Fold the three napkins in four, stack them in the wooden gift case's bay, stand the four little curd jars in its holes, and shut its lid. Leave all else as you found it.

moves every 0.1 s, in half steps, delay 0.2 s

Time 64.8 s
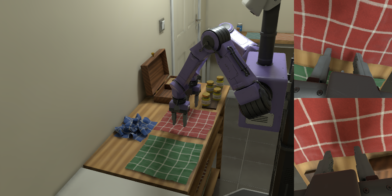C526 R550703615500600500409500540045e606612667 L528703566500600500591500460046e561581526

R497540499 L502540499499502498500
R499540498 L500540500
R499536498499502503500 L502536499
R500524500 L502524499
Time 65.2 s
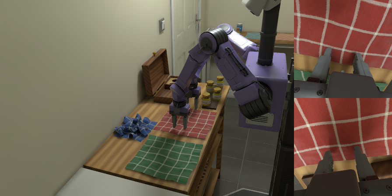C526 R550708615500600500409500540045e603615667 L529708566500600500591500459046e559585528

R500514500
R500504500500500500500
hold
hold
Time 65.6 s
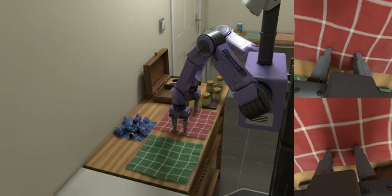C526 R550711615500600500409500541045e602616667 L529711566500600500591500459046e557586530

hold
hold
R502500499 L500500500
R502502499 L500502500
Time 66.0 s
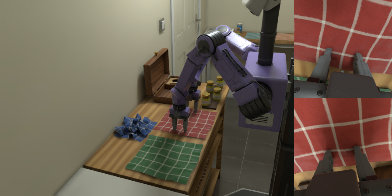C526 R550711615500600500409500541045e602616667 L529711566500600500591500459046e557586530

R500504500 L499504498
R500506500 L499506498
R500508500 L500506500
R500508500 L500508500
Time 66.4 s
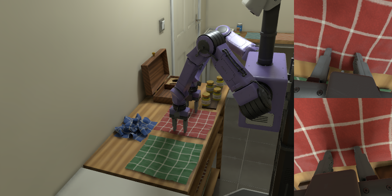C526 R550712615500600500409500541045e602616667 L529712566500600500591500459046e557587530

R500508500500500500495 L500506500500500500493
R500508500
R500508500 L500502500
R500508500 L500504500
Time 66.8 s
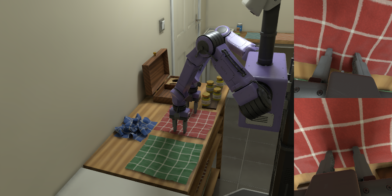C526 R550713615500600500409500541040e602616667 L529713566500600500591500459039e557587530

hold
R500506500 L500506500
hold
hold
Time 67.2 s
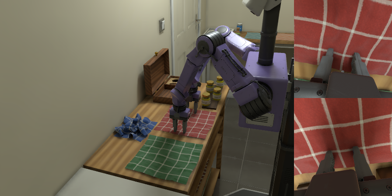C526 R550713615500600500409500541040e601617667 L529713566500600500591500459039e557587530

hold
R500504500 L500504500
hold
hold
